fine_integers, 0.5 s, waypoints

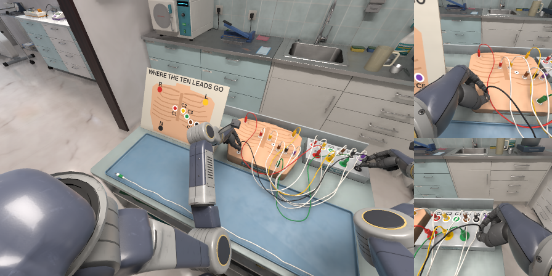R 729 -323 84, 16 57 -80, 97 -26 1, 0, tips 15 35 125, 16 57 125, 7 44 65, -10 43 57, -21 41 52. L 595 134 88, 21 -57 -80, -94 -34 0, 1, tips 15 -35 124, 16 -57 126, 7 -45 65, -10 -42 57, -22 -41 52. Base. Camera 107 35 618, 63 31 -71, 45 -90 0
72915,-32254,8414,-21148,-16328,-7045,43,1464,3521,12457,1625,5721,12493,663,4407,6467,-1026,4271,5726,-2137,4086,5192,59506,13359,8848,21929,-15340,7355,73,1488,-3499,12436,1641,-5670,12565,660,-4474,6464,-994,-4231,5730,-2181,-4078,5210,0,0,0

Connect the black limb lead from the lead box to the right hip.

72901,-32232,7857,-21144,-16331,-7040,0,1567,4129,12306,1709,5145,12300,660,4404,6474,-1043,4282,5713,-2106,4108,5180,59530,13439,8327,21930,-15335,7357,57,1589,-4225,12243,1731,-5015,12356,658,-4475,6429,-1025,-4288,5646,-2105,-4095,5186,0,12,0
